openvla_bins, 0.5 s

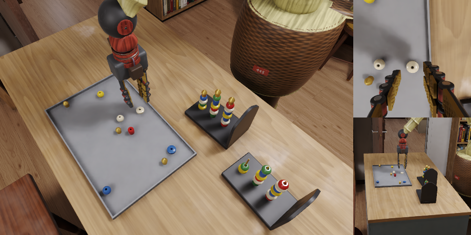R -124 -62 749, 1 55 84, 80 -51 33, 39. Base. Camera 668, 0 -55 -83

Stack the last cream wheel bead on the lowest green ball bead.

129 145 153 128 128 128 42 128 128 128
